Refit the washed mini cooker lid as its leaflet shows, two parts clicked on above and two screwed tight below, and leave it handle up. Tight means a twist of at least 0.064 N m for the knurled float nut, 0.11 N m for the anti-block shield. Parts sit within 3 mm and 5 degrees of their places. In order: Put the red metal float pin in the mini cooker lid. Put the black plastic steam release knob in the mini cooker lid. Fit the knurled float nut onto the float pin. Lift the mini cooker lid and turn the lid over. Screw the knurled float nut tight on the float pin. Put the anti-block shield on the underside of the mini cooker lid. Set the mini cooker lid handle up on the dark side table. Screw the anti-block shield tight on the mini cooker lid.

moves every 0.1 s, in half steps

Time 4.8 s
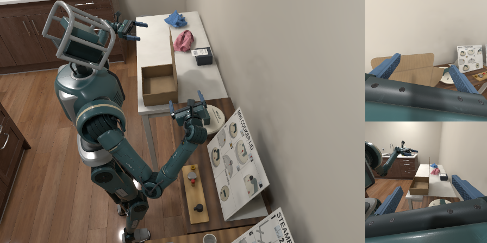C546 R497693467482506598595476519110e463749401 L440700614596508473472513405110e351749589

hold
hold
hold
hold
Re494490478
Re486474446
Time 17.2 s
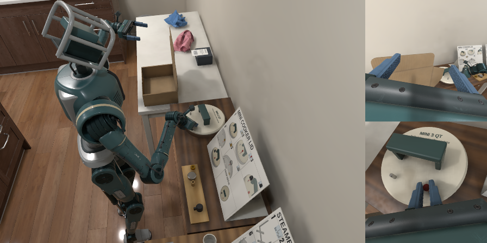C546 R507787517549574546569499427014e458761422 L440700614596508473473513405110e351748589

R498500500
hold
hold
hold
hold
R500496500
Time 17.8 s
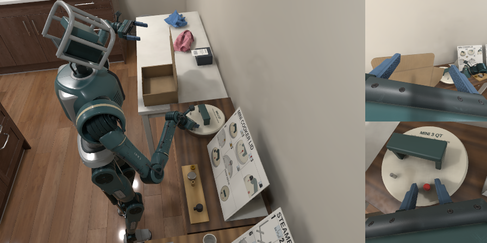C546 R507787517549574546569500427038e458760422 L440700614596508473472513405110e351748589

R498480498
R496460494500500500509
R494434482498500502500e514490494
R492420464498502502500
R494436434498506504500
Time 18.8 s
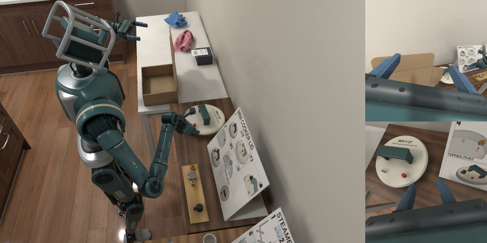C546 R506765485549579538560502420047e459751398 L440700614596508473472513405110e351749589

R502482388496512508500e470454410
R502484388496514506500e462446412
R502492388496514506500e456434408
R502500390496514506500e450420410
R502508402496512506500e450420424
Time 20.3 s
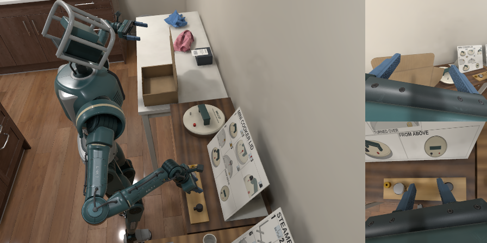C546 R508774410546587518533502405047e419722360 L440700614596508473472513405110e351748589

R504546416496510504500e472514506
R504548446496508502500
R502546480
R502532496
R502512500
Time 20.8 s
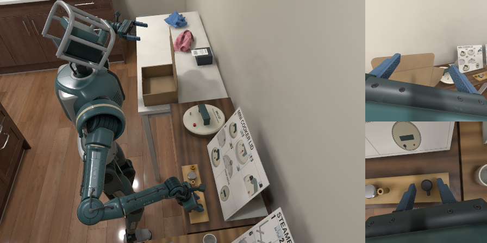C546 R509785397545588513527500404047e416725361 L440700614596508473472513405110e351748589

hold
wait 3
R500500502
hold
hold
R502502500
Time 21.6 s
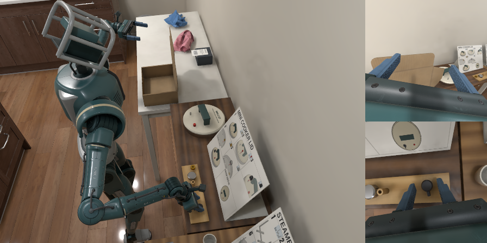C546 R509785398545588513527500404047e416725361 L440700614596508473472513405110e351748589

R506510502
R508518504500500502500
R506524504
R502526502
R498526500
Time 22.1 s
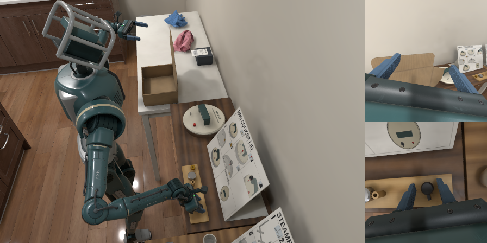C546 R510790398545589513527500404047e419725362 L440700614596508473472513405110e351748589

R498520500e508494498
R500512500e508490496
hold
hold
R500498500500500500460
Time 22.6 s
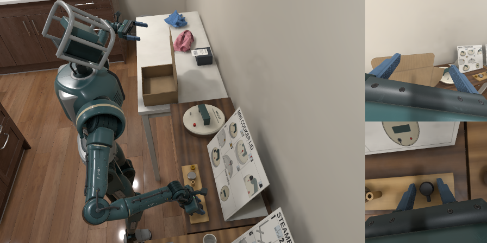C546 R510793398545589513527500404047e420724361 L440700614596508473472513405110e351748589

R500500500500500500460
R500500500500500500460
R500500500500500500463
hold
hold
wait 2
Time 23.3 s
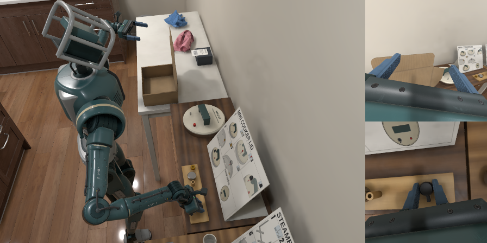C546 R510793398545589513527500404029e420724361 L440700614596508473472513405110e351748589

R500478500
R500454502500500498500
R498438514
R498436534
R498456568
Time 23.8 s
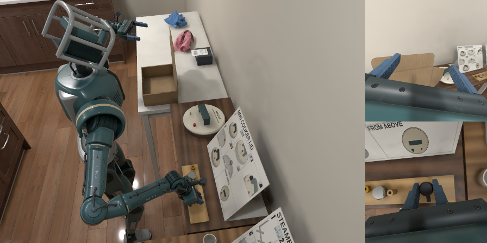C546 R510780404545588513527500404029e419722360 L440700614596508473473513405110e351748589

R496478598
R496490602e570492504
R494494594e570496508
R494496586e564512516
R494496580502502500500e544552532
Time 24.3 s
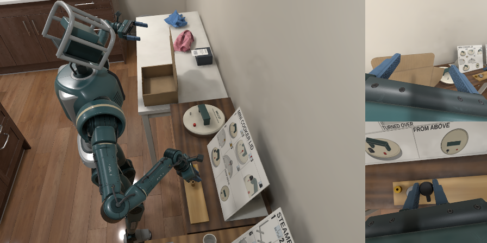C546 R508778429545588512527499404029e437721362 L440700614596508473473513405110e351749589

R496496580e532580546
R496494590e538590562
R494492604e546594580
R494492612500500498500e552588600
R494492614e552576606
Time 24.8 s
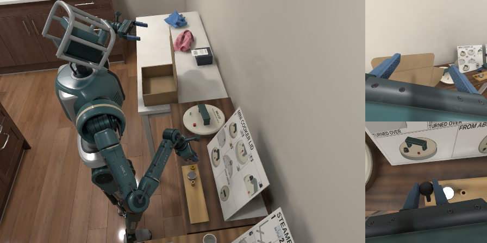C546 R506776456546588512526500403029e448745381 L440700614596508473473513405110e351748589

R494492614e550562610
R492492614e546548614
R492492614502502500500e540536614
R492492614e536526616
R492492614e530516614
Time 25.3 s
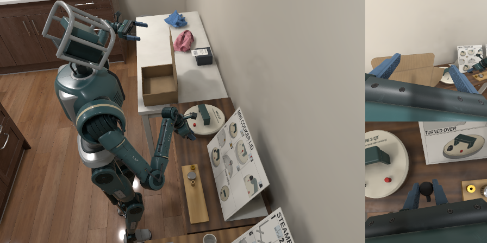C546 R504775487546588512524500403029e460758413 L440700614596508473473513405110e351749589

R492492612500500500500e524508612
R492492612e520500610
R494494614e514492608
R494494614
R492492612502502500500
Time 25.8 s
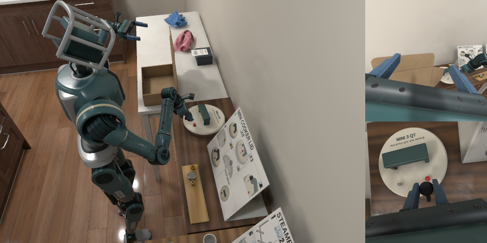C546 R502773519546588511524500403029e464757443 L440700614596508473473513405110e351748589

R492494608
R492500604
R496514578
R498532538
R500534510
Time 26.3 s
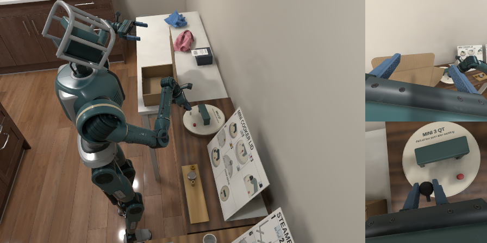C546 R500777538546588511523500403029e463751463 L440700614596508473473513405110e351748589

hold
hold
hold
R502504498
R504508498
R506508498
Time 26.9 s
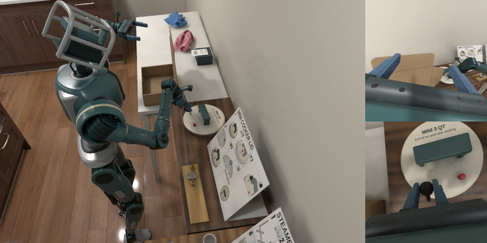C546 R500779538546588511523500403029e463752462 L440700614596508473472513405110e351749589

R506508500498500498500
R508508500
R508508500
R506510500
R504510500
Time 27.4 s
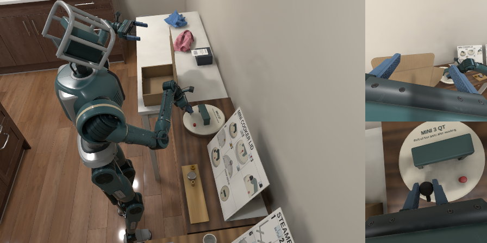C546 R502781538546588510523499403029e463752461 L440700614596508473472513405110e351749589

R504510500
R504510500
R502510500
R500510500
R500512498
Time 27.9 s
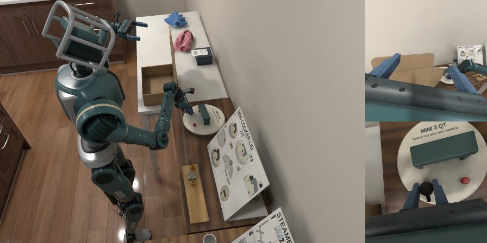C546 R503784538546588511523499403029e463752461 L440700614596508473473513405110e351748589

R500512500
R500512500
R500510500
R500510500
R500510500
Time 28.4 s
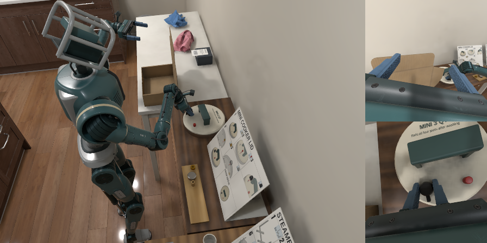C546 R503787538546588510523499403029e462753461 L440700614596508473472513405110e351748589

R500512498e492506502
R500516498
R500520498
R500524498
R502524498
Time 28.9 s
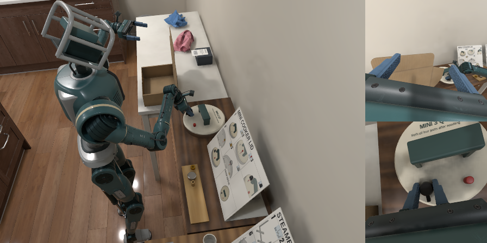C546 R503787538547587511523500403029e461753461 L440700614596508473473513405110e351748589

hold
hold
R500514498
R500504498498502504518
R500502498
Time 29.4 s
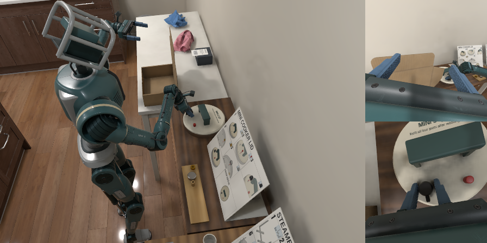C546 R503788538546588510522499403039e461754461 L440700614596508473472513405110e351749589

R502496500500500500500
hold
R500496500
R498478500
R494452500
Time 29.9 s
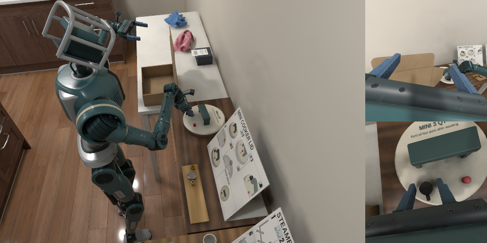C546 R503784538546588510522499403047e461753461 L440700614596508473472513405110e351748589

R492422498
R490404498
R494418500
R498444500
R500472500
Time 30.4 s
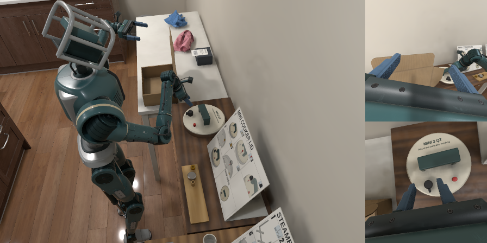C546 R501764538546588510523500403047e466747465 L440700614596508473472513405110e351748589

R500490500
hold
hold
B499499499
B497496493
B493490482
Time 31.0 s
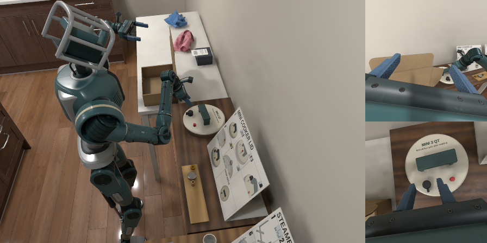C546 R501764535546588509521499402047e466747464 L441700612596508472471513405110e352748588

B487484469
B481478458
B477473450
B475470444
B474468440
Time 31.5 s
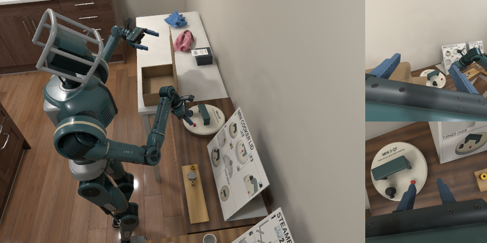C546 R502764497547588501503499400047e455747436 L457700584589508455454513412110e363748578

B474468440
B475470443
B477474449
B481478457
B486483467
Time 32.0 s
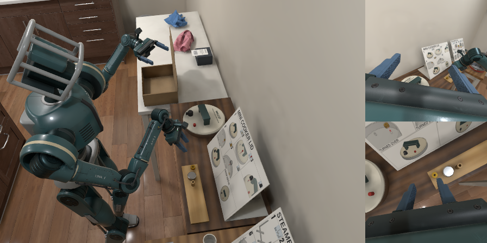C546 R495764457546588492484500401047e436747405 L467700550579508439438514422110e375748562

B491489479
B497495491
hold
hold
hold
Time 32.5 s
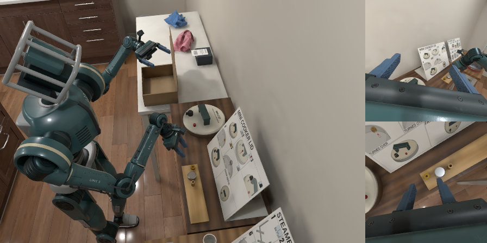C546 R494764452546588491481499402047e432747400 L469700547577508437436513424110e377748559

hold
R494488486504498498493 L518502514506488494460
R488474470506494496500 L542506534514476486460
R480458450510492494500 L564506552524462478460
R472446434514490492500 L578506566532450470460
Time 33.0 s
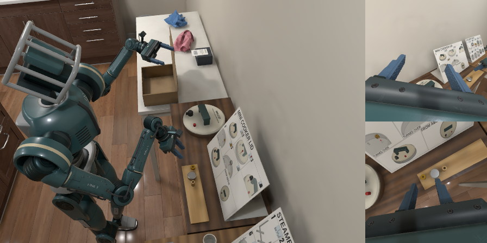C546 R490757444550587498486506401040e431749392 L479701555590505456457531415085e378750558

R468440428516488490500 L576504570538448468460
R468438424516486488500 L566498568544448468464
R470436424518486490500e474512434 L556494562548450468500
R470436424518486490500e478500428 L546490552552452470500
R468436424516488488500e484480400 L534484538556456472500
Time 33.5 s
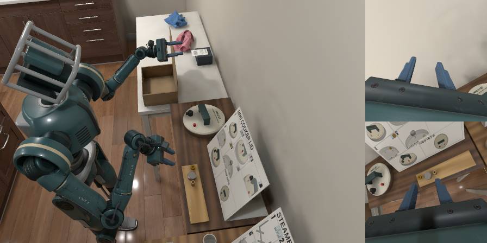C546 R482739423558579519500523403040e425752372 L495700571599486497509572432045e384754554

R468434424516488488500e482460380 L526478524558460472500
R468436424516486490500e470448376 L520474510560462474500
R470440430514488492500e460454392 L516474498562464474500
R478452448512492492500e462472430 L512472482564466476500
R486468466508494494500e472490464 L510472470564470476500
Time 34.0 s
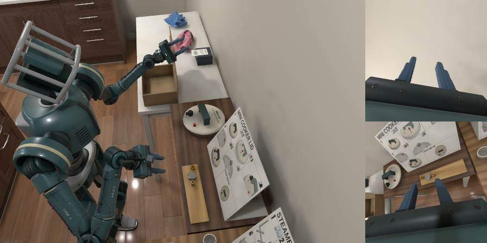C546 R474724406562570535513535407040e417742344 L499692570590458513543590491045e389758549

R494486482504496498500 L508474456564474476500
R498496494 L504476442566474476500
L502478430566476476500
L502482418566478476500
L500488408566480476500
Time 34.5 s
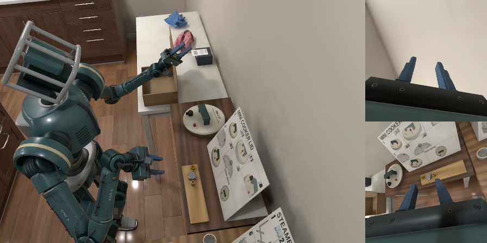C546 R474723404562569536514536408040e415741342 L500687552576435497556563554045e392757549

L498494398568484476500
L498502392568486476500
L496510386568486474500
L494520382568488472500
L494528380568490472500
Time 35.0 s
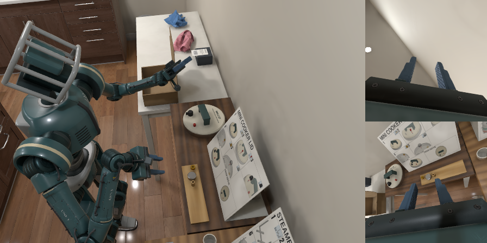C546 R474723404562569536514536408040e415741342 L499689521561431462555502584045e396754552

L492536382566492472500
L492544384564494472500
L490552388564496472500e524486510
L490558390564496470500e526484510
L490566396562498470500
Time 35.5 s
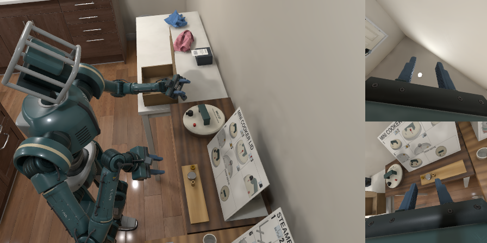C546 R474723404562569536514536408040e416741342 L497703489546450427541439568045e403751555

L488572400562500470500
L488578406562502468500
L488584410564502466500
L488592418564504464500
L490594426564506464500
